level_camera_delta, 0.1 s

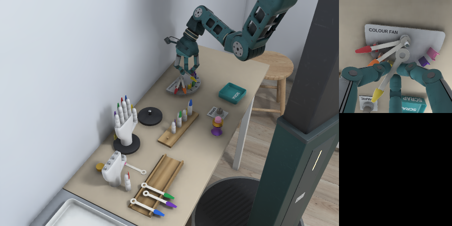R 70 900 1205, 0 100 0, 85 0 53, 10, tips 0 -17 153, 9 5 152, -10 6 152. Base. Camera 997, 0 69 72, 100 0 0

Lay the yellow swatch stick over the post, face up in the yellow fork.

R502516508500501500490t500503499i498499499m502499499
